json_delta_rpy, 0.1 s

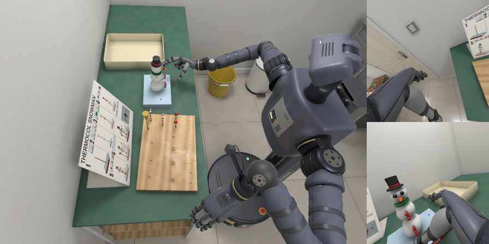R 499 -488 133, 82 35 -45, 51 -81 29, 96, tips 15 -12 123, 24 104 125, 7 106 125, -10 40 66, -21 39 60. L 462 316 349, 0 0 -100, -92 -38 0, 96, tips 15 12 123, 21 -106 124, 4 -106 125, -13 -107 122, -28 -104 102. Base. Camera 619 468 1090, -12 -53 -84, -99 11 7

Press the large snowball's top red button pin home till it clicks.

{"right": {"position": {"x": 3.8, "y": -2.9, "z": -0.5}, "rotation": {"roll": 0.4, "pitch": 1.2, "yaw": 4.1}}}
